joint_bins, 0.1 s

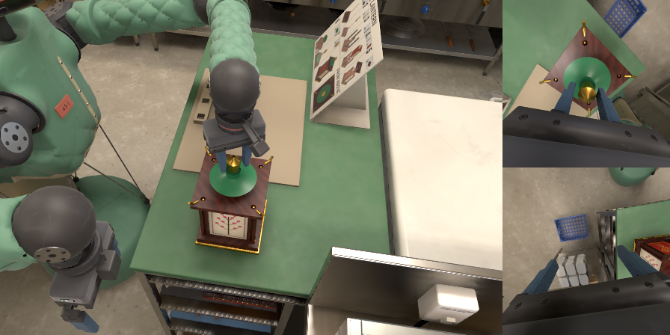R joints 23 119 -5 110 122 -99 15, 492 -627 276, 0 0 -100, 0 100 0, 110. L joints 110 -7 -78 72 106 -104 -164, 674 -336 252, 0 0 -100, -92 -40 0, 40. Torso joints 474. Base. Camera 718 -836 896, -1 61 -80, 100 7 4

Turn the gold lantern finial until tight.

128 128 128 128 128 128 128 255 129 128 127 128 129 129 135 92 128 128 128 128
